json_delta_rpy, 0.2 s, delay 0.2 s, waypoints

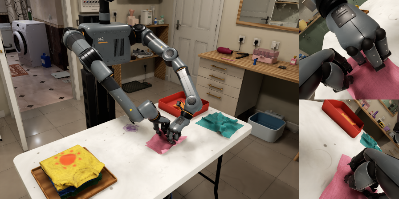R 570 61 41, 6 4 -100, -15 99 3, 0, tips 17 42 121, 25 59 124, 6 59 124, -14 43 56. L 650 82 40, -3 -2 -100, -16 99 -2, 0, tips 16 -42 121, 25 -59 124, 6 -57 123, -14 -43 56. Base. Camera 1367 -593 735, -73 53 -43, 57 82 4

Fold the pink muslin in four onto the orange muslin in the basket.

{"right": {"position": {"x": -1.7, "y": 1.1, "z": 24.5}, "rotation": {"roll": 0.0, "pitch": 0.1, "yaw": 0.1}, "thumb": {"thumb_x": 2.0, "thumb_y": 12.6, "thumb_z": -5.2}, "index": {"index_x": -0.9, "index_y": -6.9, "index_z": -2.2}, "middle": {"middle_x": 0.0, "middle_y": -8.4, "middle_z": -3.7}, "ring": {"ring_x": 0.2, "ring_y": -0.4, "ring_z": 0.1}}, "left": {"position": {"x": -1.6, "y": -1.0, "z": 25.9}, "rotation": {"roll": -0.4, "pitch": 0.2, "yaw": 0.0}, "thumb": {"thumb_x": 2.0, "thumb_y": -12.0, "thumb_z": -4.1}, "index": {"index_x": -1.0, "index_y": 9.8, "index_z": -2.9}, "middle": {"middle_x": 0.0, "middle_y": 6.0, "middle_z": -3.0}, "ring": {"ring_x": 0.1, "ring_y": 0.3, "ring_z": 0.4}}, "base": {"forward": -0.1, "left": 0.0, "turn_left": 0.0}}
